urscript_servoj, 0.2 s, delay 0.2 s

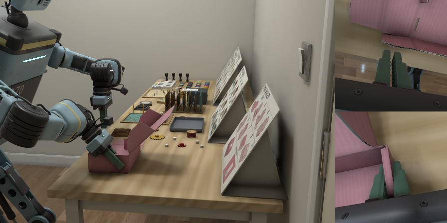R joints 93 35 -100 122 18 -83 96, 489 -112 33, 68 2 -73, 3 -100 0, 9. L joints 89 39 -75 130 72 -101 88, 361 137 92, 2 0 -100, 2 -100 0, 5. Torso joints 413. Base. Camera 830 -1364 533, -14 96 -24, 99 15 0
servoj([1.6244, 0.6076, -1.7510, 2.1240, 0.3147, -1.4477, 1.6709]) # right
rq_move(234) # right
servoj([1.5589, 0.6780, -1.3076, 2.2759, 1.2498, -1.7666, 1.5355]) # left
rq_move(243) # left
set_torso([0.413])
set_base([0.000, 0.000, 0.0000])

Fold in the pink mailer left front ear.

servoj([1.6200, 0.6091, -1.7570, 2.1183, 0.3144, -1.4329, 1.6665]) # right
rq_move(255) # right
servoj([1.5465, 0.6360, -1.3346, 2.2984, 1.2432, -1.7749, 1.5978]) # left
rq_move(237) # left
